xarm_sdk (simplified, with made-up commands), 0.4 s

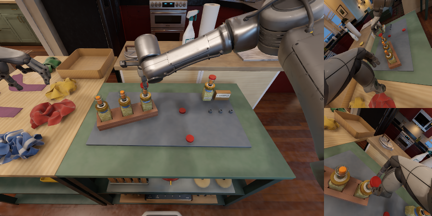R 672 89 216, 0 2 -100, 98 20 1, 21, tips 14 24 134, 16 76 135, 7 47 73, -11 45 65. L 545 480 305, 0 0 -100, -54 84 0, 67, tips 12 -9 134, 25 -93 136, 7 -93 135, -11 -43 71. Base. Head 0 46. Camera 136 3 600, 69 0 -72, 0 -100 0
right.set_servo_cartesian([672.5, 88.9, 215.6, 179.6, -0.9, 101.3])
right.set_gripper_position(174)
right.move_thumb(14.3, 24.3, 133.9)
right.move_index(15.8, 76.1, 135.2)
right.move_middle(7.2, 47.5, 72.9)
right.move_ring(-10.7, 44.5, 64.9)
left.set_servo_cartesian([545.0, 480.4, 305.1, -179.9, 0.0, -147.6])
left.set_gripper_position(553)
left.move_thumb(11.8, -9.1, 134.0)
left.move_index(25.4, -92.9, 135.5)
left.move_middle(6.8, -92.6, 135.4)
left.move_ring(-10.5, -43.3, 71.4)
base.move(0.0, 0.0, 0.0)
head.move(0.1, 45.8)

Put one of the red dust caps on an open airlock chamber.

right.set_servo_cartesian([672.7, 89.0, 204.7, 179.6, -0.8, 101.3])
right.set_gripper_position(54)
right.move_thumb(12.3, 29.3, 132.9)
right.move_index(16.3, 71.4, 134.4)
right.move_middle(7.1, 47.4, 73.4)
right.move_ring(-10.7, 44.6, 64.9)
left.set_servo_cartesian([545.0, 480.6, 305.0, -179.9, 0.0, -147.6])
left.set_gripper_position(555)
left.move_thumb(11.7, -9.4, 134.1)
left.move_index(25.4, -93.6, 135.5)
left.move_middle(6.1, -93.2, 135.4)
left.move_ring(-10.6, -43.9, 71.4)
base.move(-0.1, 0.0, 0.0)
